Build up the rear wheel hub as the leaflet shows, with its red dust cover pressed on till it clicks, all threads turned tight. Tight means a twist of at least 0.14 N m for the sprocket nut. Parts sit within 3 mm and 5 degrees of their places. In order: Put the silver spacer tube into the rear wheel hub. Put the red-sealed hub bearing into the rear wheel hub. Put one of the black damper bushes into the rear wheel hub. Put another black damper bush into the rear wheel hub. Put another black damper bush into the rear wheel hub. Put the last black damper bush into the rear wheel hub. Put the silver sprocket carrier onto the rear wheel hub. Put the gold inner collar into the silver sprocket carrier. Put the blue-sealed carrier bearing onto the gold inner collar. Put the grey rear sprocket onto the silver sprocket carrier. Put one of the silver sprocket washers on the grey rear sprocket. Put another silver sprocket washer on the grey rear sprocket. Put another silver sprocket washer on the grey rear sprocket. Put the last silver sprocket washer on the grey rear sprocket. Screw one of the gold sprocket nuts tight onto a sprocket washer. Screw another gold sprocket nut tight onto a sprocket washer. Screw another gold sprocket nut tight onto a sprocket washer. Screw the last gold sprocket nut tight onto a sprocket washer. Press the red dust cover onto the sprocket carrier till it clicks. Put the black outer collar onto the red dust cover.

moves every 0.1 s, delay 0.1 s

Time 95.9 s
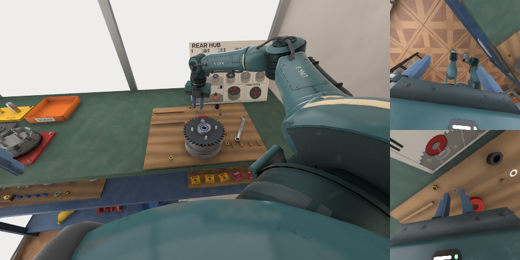C546 R502616395500600500597500474025e553538345 L408561271500600500579501561110e373524209 E462547

R500514500
R500509500
R500504500
hold
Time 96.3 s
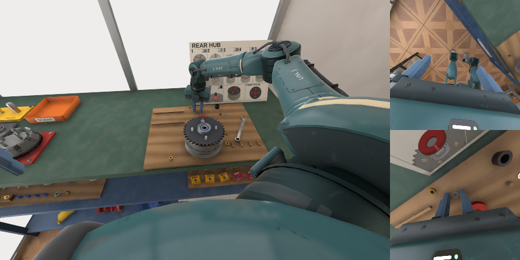C547 R502620395500600500597500474025e552540345 L408561271500600500579501561110e373524209 E462547

R500501500500500500475
hold
hold
hold
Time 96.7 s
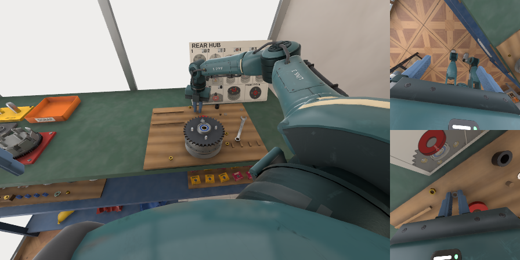C546 R502620395500600500597500474014e552540345 L408561271500600500579501561110e373524209 E462547

hold
hold
R500488499
R501475496
R502461487
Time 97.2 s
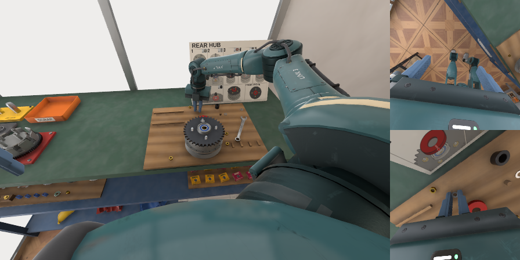C547 R502615394500600500597500474014e554538345 L408561271500600499579501561110e373524208 E462547

R503456475e524477493
R504458464
R504466456
R505473451
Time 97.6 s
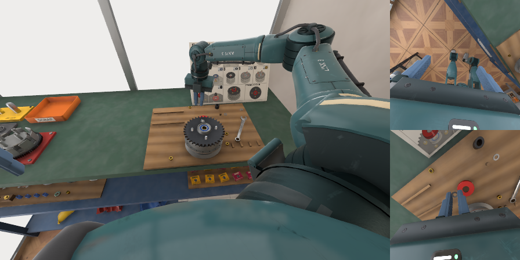C546 R503598380500600501597500474014e566530341 L408561271500600500579501561110e373524209 E462547

R505478448
R505483446
R505487444
R505492444
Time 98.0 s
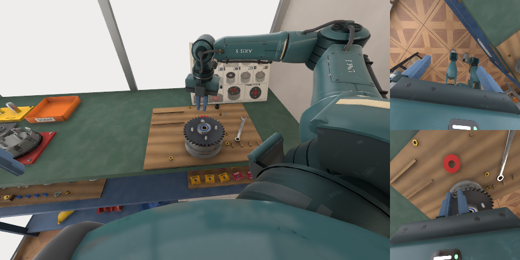C546 R505590358500600501597500474014e577530336 L408561271500600499579501561110e373524209 E462547

R506495443e515500491
R505501445
R505506450
R503512467
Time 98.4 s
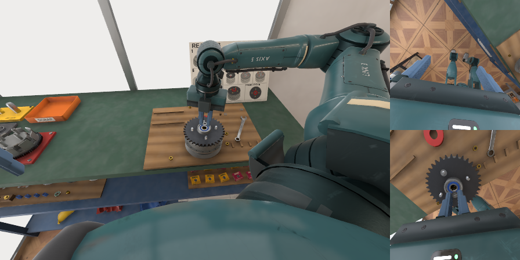C546 R507590336500600501597500474014e582530333 L408561271500600500579501561110e373524209 E462547

R502513484
R500509494
hold
hold
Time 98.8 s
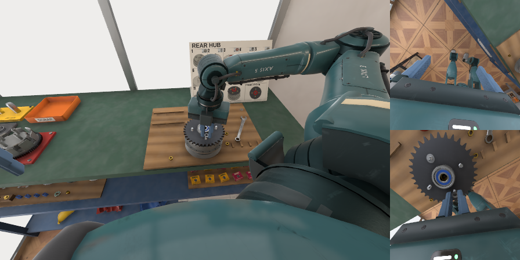C546 R507594331500600500597500474014e582531333 L408561271500600500579501561110e373524209 E462547

hold
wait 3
R500502501
R500503501
hold
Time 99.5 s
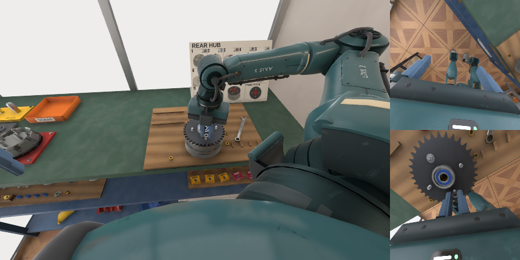C547 R507594331500600500597500474014e582532333 L408561271500600500579501561110e373524209 E462547

hold
hold
R500503500
R500506500
R500508500
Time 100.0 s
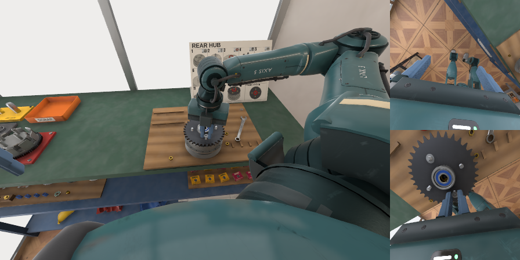C546 R507596332500600500597500474014e582532333 L408561271500600500579501561110e373524209 E462547

R500507500
R500505500
hold
R500501500
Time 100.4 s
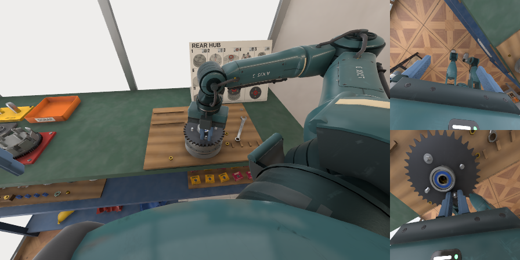C546 R507598332500600500597500474014e581532334 L408561271500600500579501561110e373524209 E462547

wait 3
R500500500500500500510
R500500500500500500508
hold
hold
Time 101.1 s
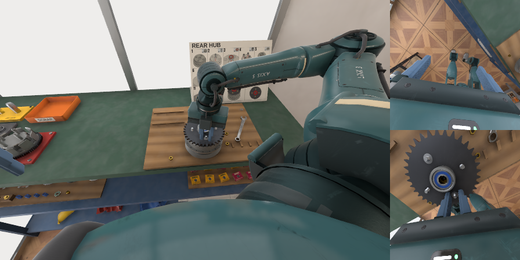C547 R507598332500600500597500474022e581532334 L408561271500600500579501561110e373524209 E462547

hold
hold
R500491500500501500500
R501482503500503500503
R507477514500508500500
